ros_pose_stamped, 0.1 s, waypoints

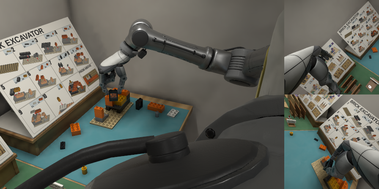R 682 -275 132, -1 -1 -100, 71 71 -2, 14, tips 15 28 134, 17 69 135, 7 48 68, -11 46 60. L 607 185 370, 0 0 -100, -100 0 0, 104, tips 9 10 133, 25 -112 135, 6 -113 135, -11 -113 131. Base. Camera 87 282 581, 55 -67 -50, -77 -63 0
right_pose: {position: {x: 0.6821, y: -0.2751, z: 0.1324}, orientation: {x: -0.383, y: -0.924, z: 0.006, w: 0.005}}
right_gripper: {position: 0.0141}
right_thumb: {thumb_x: 0.0149, thumb_y: 0.0284, thumb_z: 0.1338}
right_index: {index_x: 0.0166, index_y: 0.0693, index_z: 0.1353}
right_middle: {middle_x: 0.0069, middle_y: 0.0482, middle_z: 0.0680}
right_ring: {ring_x: -0.0107, ring_y: 0.0464, ring_z: 0.0599}
left_pose: {position: {x: 0.6073, y: 0.1847, z: 0.3699}, orientation: {x: 0.707, y: -0.707, z: -0.001, w: 0.001}}
left_gripper: {position: 0.1037}
left_thumb: {thumb_x: 0.0088, thumb_y: 0.0099, thumb_z: 0.1331}
left_index: {index_x: 0.0249, index_y: -0.1125, index_z: 0.1348}
left_middle: {middle_x: 0.0065, middle_y: -0.1126, middle_z: 0.1353}
left_ring: {ring_x: -0.0114, ring_y: -0.1133, ring_z: 0.1313}
base: {forward: 0.0000, left: 0.0000, turn_left: 0.000}

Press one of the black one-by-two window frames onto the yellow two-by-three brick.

right_pose: {position: {x: 0.7110, y: -0.3419, z: 0.1324}, orientation: {x: -0.520, y: -0.854, z: 0.011, w: 0.005}}
right_gripper: {position: 0.0000}
right_thumb: {thumb_x: 0.0188, thumb_y: 0.0644, thumb_z: 0.1189}
right_index: {index_x: 0.0234, index_y: 0.0342, index_z: 0.1183}
right_middle: {middle_x: 0.0068, middle_y: 0.0475, middle_z: 0.0684}
right_ring: {ring_x: -0.0107, ring_y: 0.0462, ring_z: 0.0602}
left_pose: {position: {x: 0.6081, y: 0.1848, z: 0.3693}, orientation: {x: 0.707, y: -0.707, z: 0.000, w: 0.000}}
base: {forward: 0.0000, left: 0.0000, turn_left: 0.001}
